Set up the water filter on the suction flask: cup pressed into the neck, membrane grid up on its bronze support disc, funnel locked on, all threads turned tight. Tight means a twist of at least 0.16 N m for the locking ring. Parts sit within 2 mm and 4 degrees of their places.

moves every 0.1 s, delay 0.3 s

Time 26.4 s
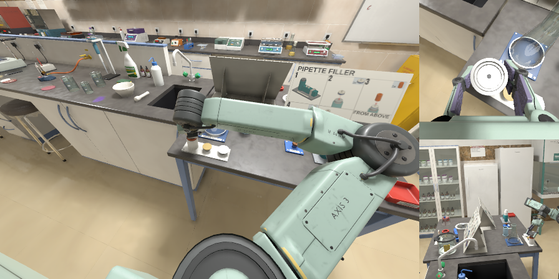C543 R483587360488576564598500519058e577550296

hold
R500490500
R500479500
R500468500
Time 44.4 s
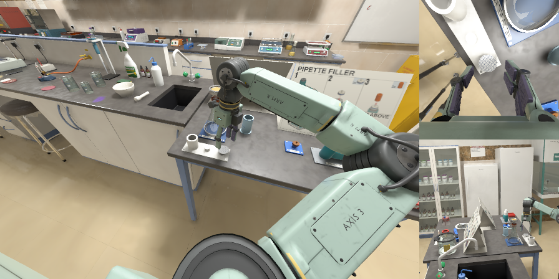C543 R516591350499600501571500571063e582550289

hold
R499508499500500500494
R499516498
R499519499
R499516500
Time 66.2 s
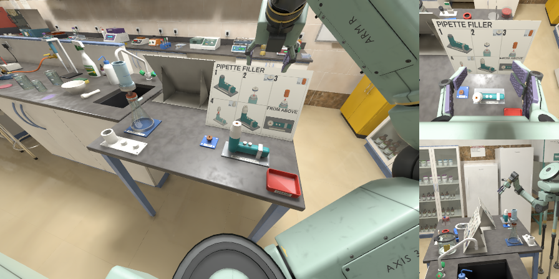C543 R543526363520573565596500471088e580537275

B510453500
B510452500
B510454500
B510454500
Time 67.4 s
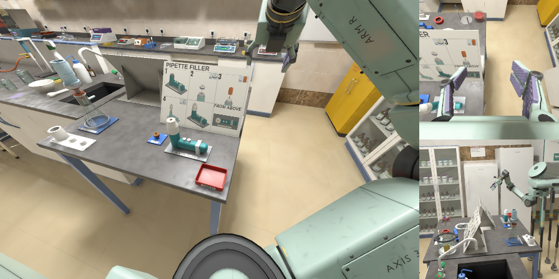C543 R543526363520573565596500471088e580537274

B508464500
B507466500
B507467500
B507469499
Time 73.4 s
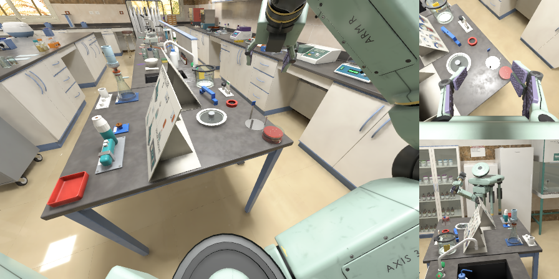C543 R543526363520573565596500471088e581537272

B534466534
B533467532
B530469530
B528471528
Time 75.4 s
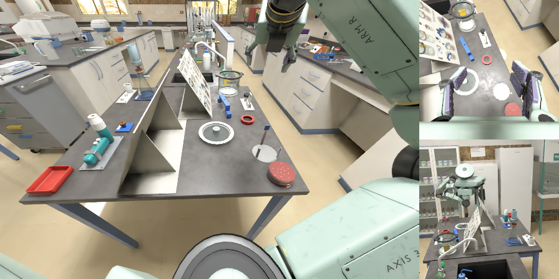C543 R543526363520573565596500471088e582537274

R501510506498500500500
R503521512496499501500
R504533520495499502500
R505539524494498502500
R505543527493498502500
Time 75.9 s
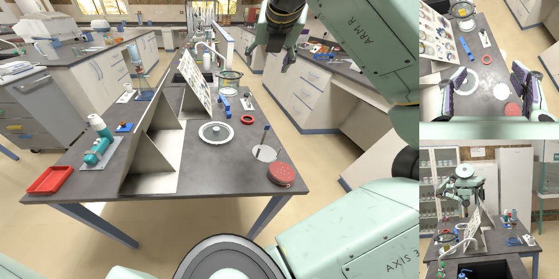C543 R543528364520574564596500471088e583538275

R506546528492498502500
R506546528492498502500e499520520
R506547527492498502500e499522520
R506545527493498502500e498522519
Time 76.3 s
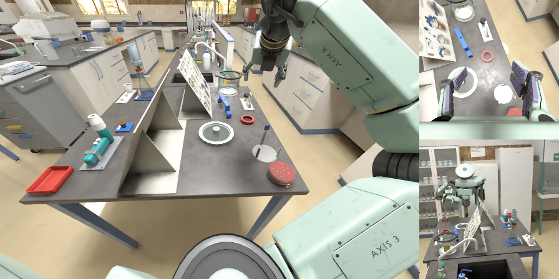C543 R545543373516580558596500473088e584544280

R505546527493498502500
R506546527493499501500
R506544527493499501500
R505542526493498502500
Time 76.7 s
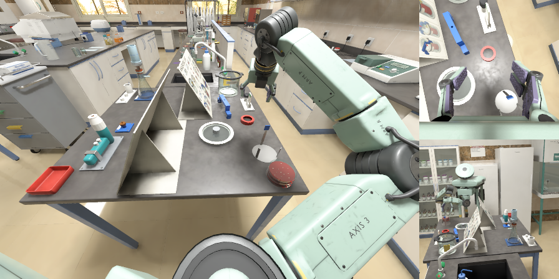C543 R548563385512587548597500476088e583553289

R505540524493498502500
R504530518496499501500
R503520512498500501500
R502509506499500500500
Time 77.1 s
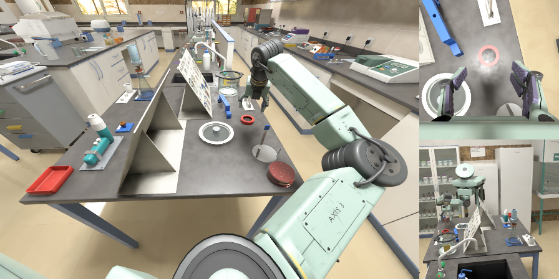C543 R550582397509592538598500478088e580560297

hold
hold
hold
hold
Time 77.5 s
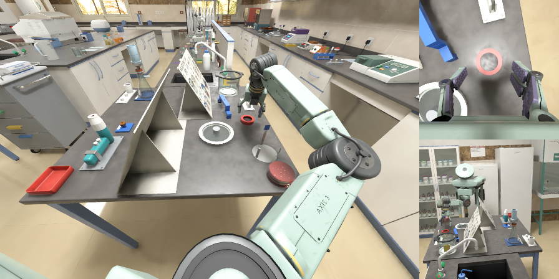C543 R552592402507594533598500479088e577564302

hold
hold
R501511504500500500495
R501521508
R501524509
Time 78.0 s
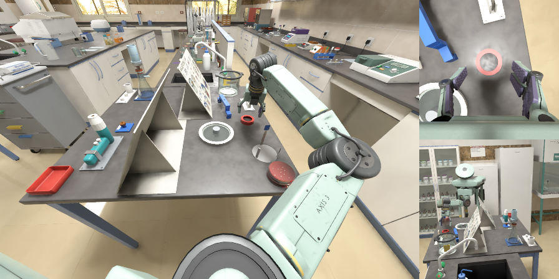C543 R552592402507594534598500479088e577564302

R502520507
R502517506
R501515505
R500509503
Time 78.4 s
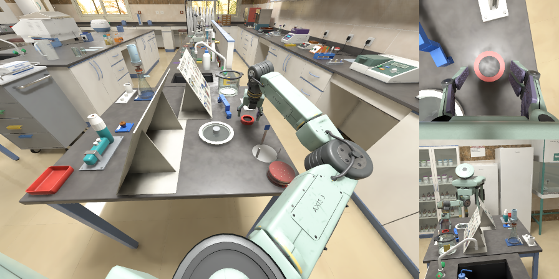C543 R552600405507594533598500479083e577567303

hold
hold
R501500500500500500475
hold
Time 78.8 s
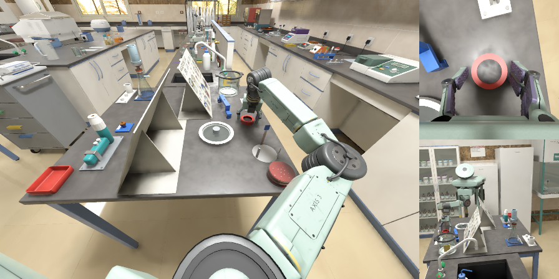C543 R552605407507594533598500479083e577570304

R500500500
hold
hold
hold
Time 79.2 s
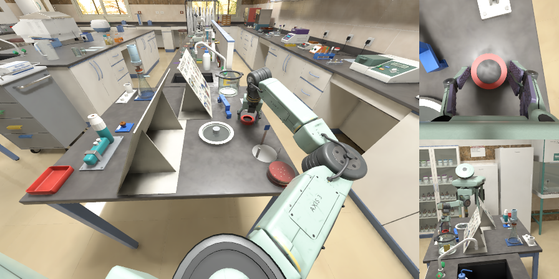C543 R552605407507594534598500479076e577570304

hold
hold
hold
hold
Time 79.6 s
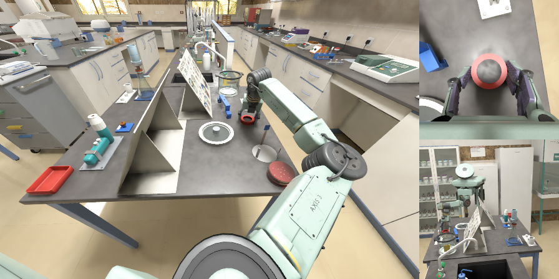C543 R552605407507594534598500479070e577570304

R500488500
R499476499
R494465492501499500500
R487460484502498500500e503486493
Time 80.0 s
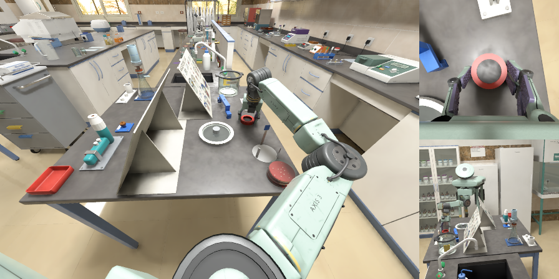C543 R552604407507594533598500479069e577570304

R482458476503498500500
R479461472503497500500
R477462470503497500500
R476462469503497500500
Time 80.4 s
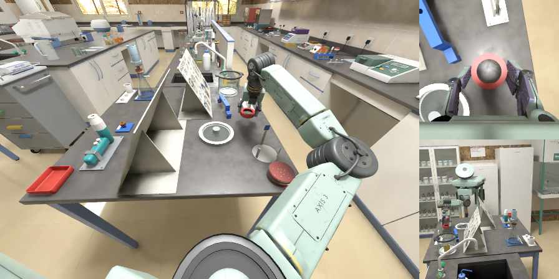C543 R549589402507593536598500481069e577564303

R475461468503497500500
R476462469503497500500
R476461470503497500500
R476461470503497500500
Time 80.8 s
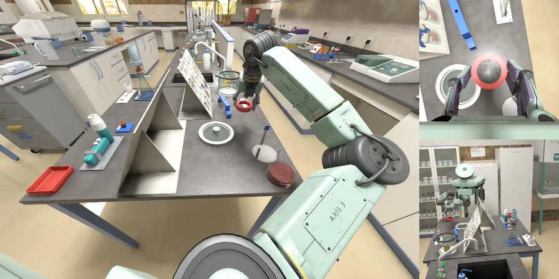C543 R539573390506591541599500485069e579557296

R476462470502497499500
R476462470503496499500e495482495
R476461469503496500500
R476461469503497500500
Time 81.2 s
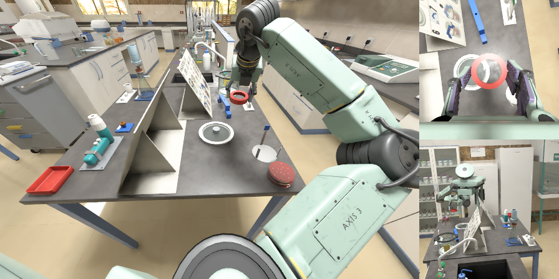C543 R529556377504588546599501489069e580549292

R476461469503497500500
R476462469503497500500
R477463470503497500500
R479465473503497500500
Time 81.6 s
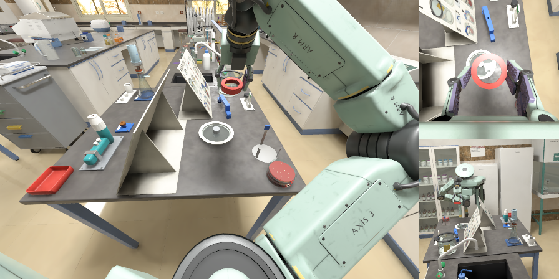C543 R519540364503586551600500494069e577540289

R483473479502498500500
R489483486501499500500
R495491494501499500500
Re499501503
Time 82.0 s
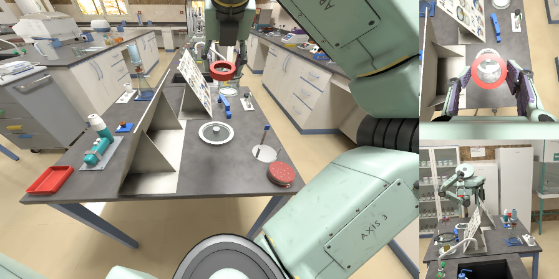C543 R509525352501583555600500498069e573530286

R500500500
hold
hold
hold
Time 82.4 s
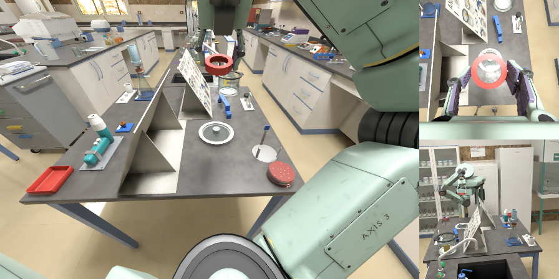C543 R507521349500583556600500499069e571528286

B499501500
B498502499
B497504497
B496506495
B494509494
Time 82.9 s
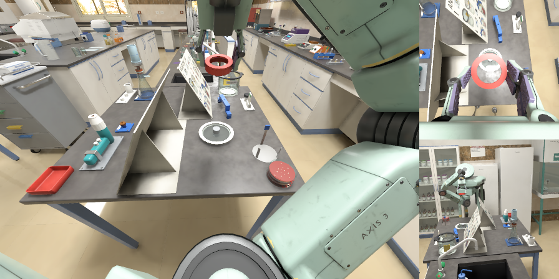C543 R507522349500583556600500499069e571528286

B492512493
B491514492
B489516490
B487518489
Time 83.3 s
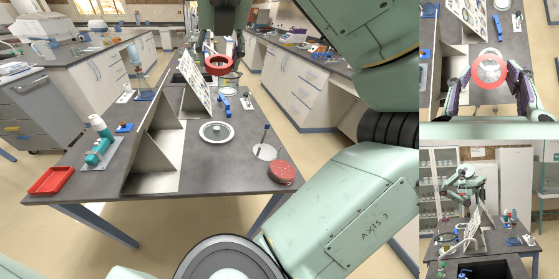C543 R507522349500583556600500499069e571528286

B486519487
B485522486
B484524485
B482526484
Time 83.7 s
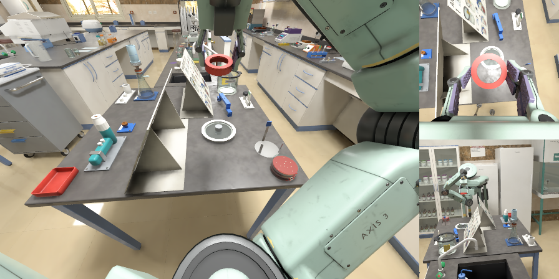C543 R507522349500583556600500499069e572528287

B481528482
B479530481
B478531480
B477534479
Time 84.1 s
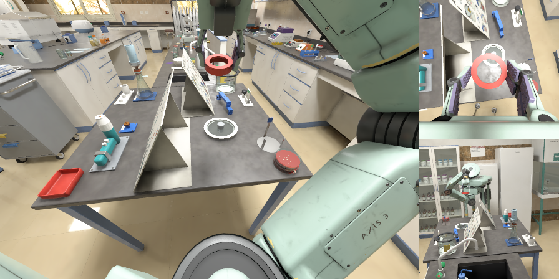C543 R507522349500583556600500499069e572528287

B476536477
B475537477
B474538476
B473540475
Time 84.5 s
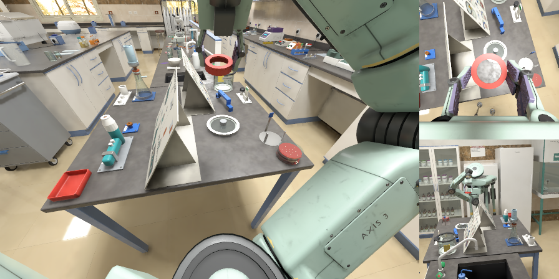C543 R507522349500583556600500499069e572528287

B473541474
B472541474
B471543473
B471544473
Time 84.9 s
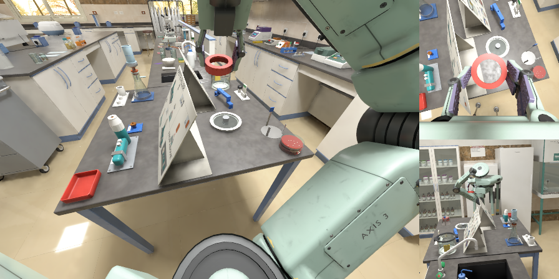C543 R507522349500583556600500499069e573528288

B470546471
B470545471
B469546471
B468548470
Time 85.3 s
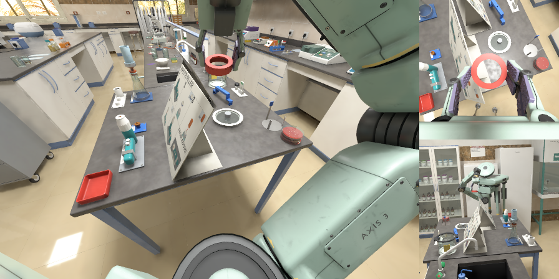C543 R507522349500583556600500499069e573528288

B468548470
B468548470
B468548470
B467548470
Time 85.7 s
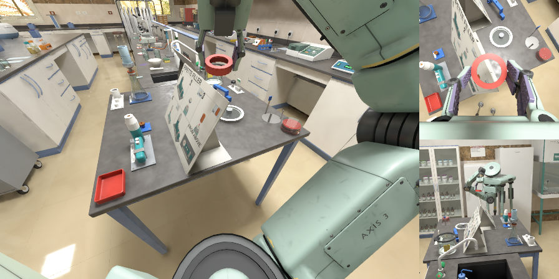C543 R507522349500583556600500499069e573528288

B467549469
B468548469
B468549469
B468548470
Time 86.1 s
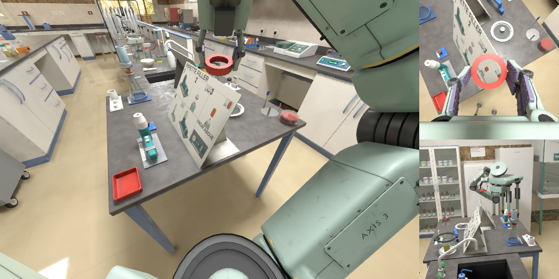C543 R507522349500583556600500499069e573528288

B468547471
B468547471
B470545472
B469546471
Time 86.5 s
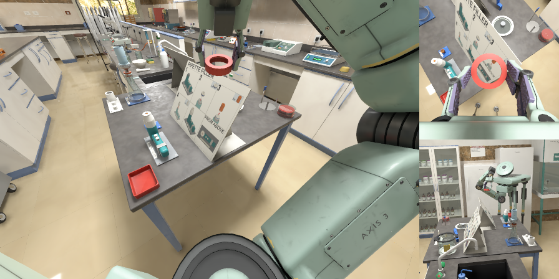C543 R507522349500583556600500499069e573528288

B470544472
B471543472
B472542473
B473541474
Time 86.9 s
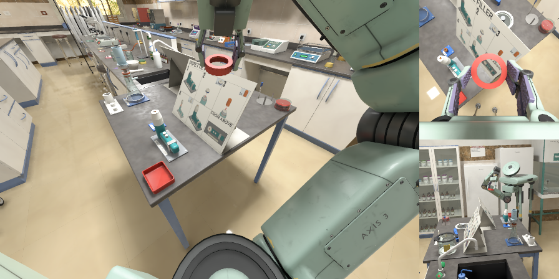C543 R507522349500583556600500499069e573528288

B473540475
B473539476
B474537477
B476536477
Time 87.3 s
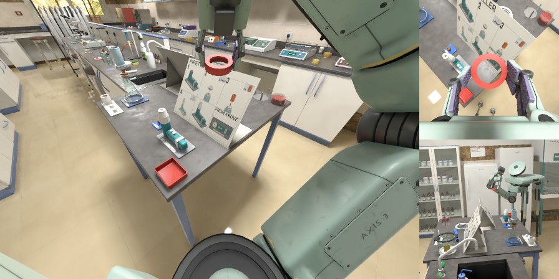C543 R507522349500583556600500499069e572528288

B478534479
B479532480
B479530481
B480528482
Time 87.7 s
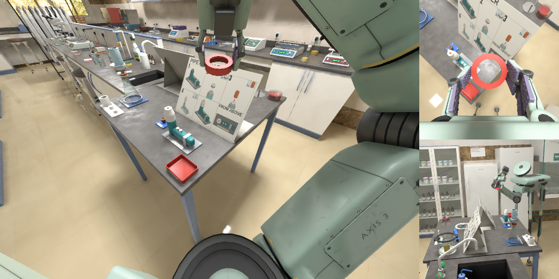C543 R507521349500583556600500499069e572528287

B481527483
B483525484
B484523485
B486521487
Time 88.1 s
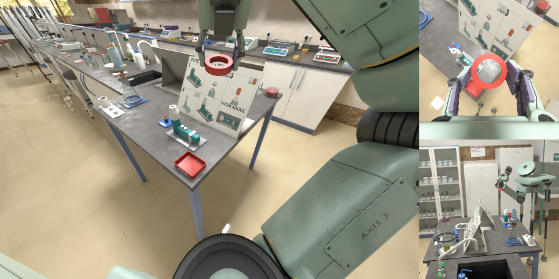C543 R507521349500583556600500499069e572528287

B488518489
B489516490
B490514491
B492511492
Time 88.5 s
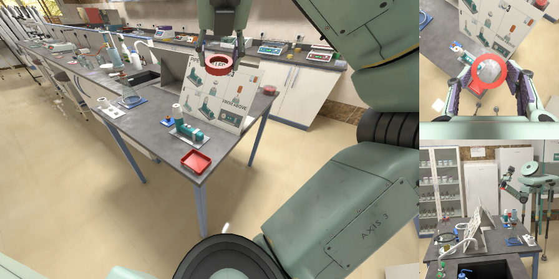C543 R507521349501583556600500499069e572528287

B493509494
B495507496
B496505497
B498503498
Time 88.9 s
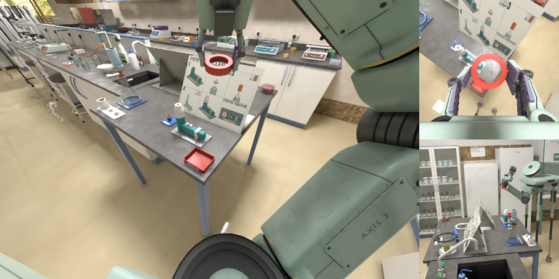C543 R507522349501583556600500499069e571528286

hold
B501503500
B502506500
B502509500
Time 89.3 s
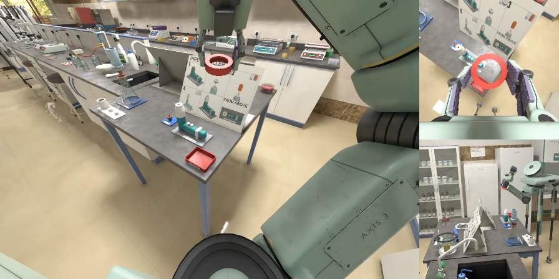C543 R507522349501583556600500499069e571528286

B503512500
B504515500
B505518499
B505521499
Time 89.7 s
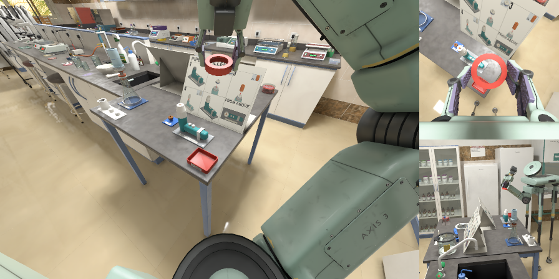C543 R507522349500583556600500499069e571528286

B506524499
B506527500
B507529500
B508531500
